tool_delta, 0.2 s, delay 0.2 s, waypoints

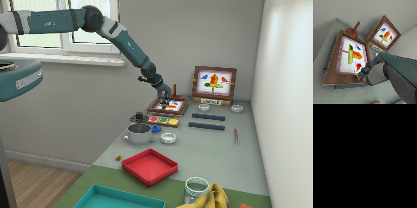R 42 447 1245, 0 100 0, 78 0 63, 0, tips 15 41 124, 24 50 125, 6 50 125. Base. Camera 507, 0 34 94, 100 0 0

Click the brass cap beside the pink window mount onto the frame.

R500499511500500499500t501514495i498493497m499493497
